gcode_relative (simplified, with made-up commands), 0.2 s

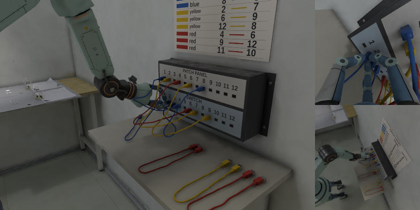R 649 158 121, 90 0 -44, 22 -87 45, 11, tips 0 -15 147, 11 6 146, -11 7 146. Base. Camera 125 -531 414, 55 76 -34, 80 -59 -3

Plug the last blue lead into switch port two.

G91 G1 X0.0 Y0.0 Z0.0 A0.0 B0.0 C0.0 S17.8
M100 (middle) -1.6 0.3 0.5
M100 (base) -0.3 0.0 0.0
